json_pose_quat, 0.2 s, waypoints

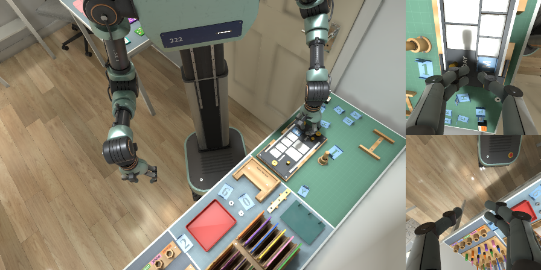R 381 -281 202, 0 0 -100, 0 100 0, 41, tips 0 -30 145, 12 28 147, -12 28 147. L 205 396 65, 8 6 -100, -81 -58 -10, 15, tips 0 17 146, 12 -15 147, -12 -16 147. Base. Camera 738 -23 1069, -50 -2 -87, 12 99 -10
{"right": {"position": [0.381, -0.281, 0.202], "rotation": [0.001, 0.000, -1.000, 0.000], "gripper": 0.041, "thumb": [0.000, -0.030, 0.145], "index": [0.012, 0.028, 0.147], "middle": [-0.012, 0.028, 0.147]}, "left": {"position": [0.205, 0.396, 0.065], "rotation": [0.045, -0.889, 0.454, -0.022], "gripper": 0.015, "thumb": [0.000, 0.017, 0.146], "index": [0.012, -0.015, 0.147], "middle": [-0.012, -0.016, 0.147]}, "base": [0.000, 0.000, 0.000]}

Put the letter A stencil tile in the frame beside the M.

{"right": {"position": [0.381, -0.280, 0.202], "thumb": [0.000, -0.029, 0.146], "index": [0.012, 0.029, 0.147], "middle": [-0.012, 0.029, 0.147]}, "left": {"position": [0.197, 0.442, 0.072], "rotation": [0.035, -0.886, 0.462, -0.018], "index": [0.012, -0.016, 0.147], "middle": [-0.012, -0.017, 0.147]}}
